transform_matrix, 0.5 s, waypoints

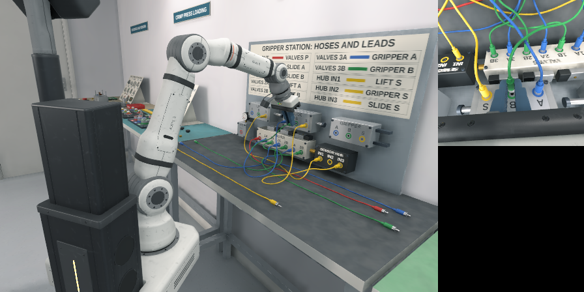R 577 -335 184, 40 -29 -87, 58 82 0, 11. Base. Camera -528 -422 408, 90 32 -30, 34 -94 2
matrix: -0.709 0.579 0.402 0.577 0.503 0.815 -0.286 -0.335 -0.493 0.000 -0.870 0.184; gripper: 0.011
base: 0.000 0.000 0.000

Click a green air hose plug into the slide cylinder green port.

matrix: -0.709 0.578 0.403 0.589 0.503 0.816 -0.286 -0.342 -0.494 0.000 -0.869 0.184; gripper: 0.000
